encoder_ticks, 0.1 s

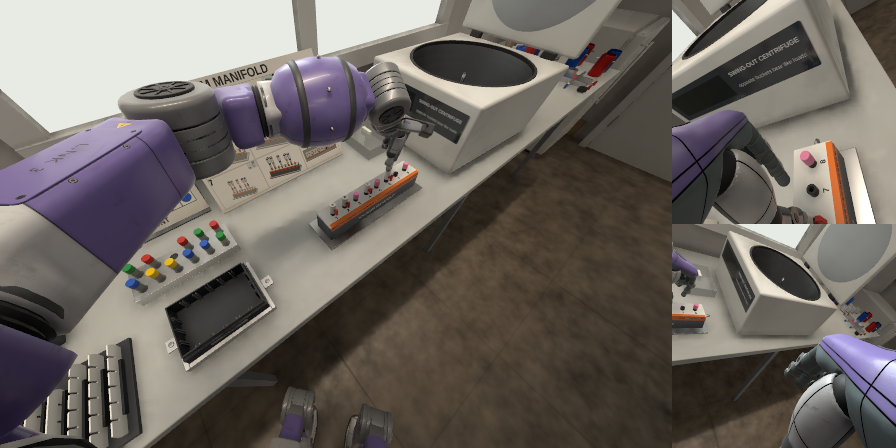R joints 49 77 33 131 89 -109 35, 358 -352 1114, 0 0 -100, 100 0 0, 96, tips 15 -12 123, 21 106 124, 4 106 125, -13 107 122. L joints 111 15 -87 73 55 -60 48, 653 -30 878, 0 0 -100, -95 30 0, 13, tips 15 -27 124, 15 -66 126, 6 -44 74, -10 -40 66. Torso joints 376. Base. Head 12 54. Camera 174 15 1245, 57 12 -81, 21 -98 0
2601,2919,2424,3540,3063,812,2447,96,15,-12,123,21,106,124,4,106,125,-13,107,122,3312,2218,1053,2878,2673,1361,2596,13,15,-27,124,15,-66,126,6,-44,74,-10,-40,66,376,0,0,2048,2184,2666

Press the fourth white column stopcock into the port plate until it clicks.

2602,2921,2423,3539,3064,812,2448,96,15,-12,123,21,106,124,4,106,125,-13,107,122,3320,2244,1034,2933,2665,1355,2633,13,15,-27,124,15,-66,126,6,-44,73,-10,-40,65,375,0,0,2048,2185,2665
